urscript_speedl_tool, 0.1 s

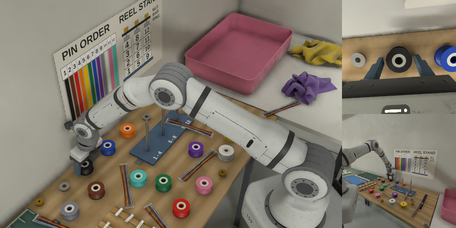R -287 1088 953, -17 98 12, 55 0 84, 70. Base. Camera 1896, 1 66 75, 100 -1 0

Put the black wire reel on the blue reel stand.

speedl(in_tool([0.000, 0.000, 0.000, 0.00, 0.00, 0.00]), a=5)
rq_move(139)
set_base([0.000, 0.000, 0.00])
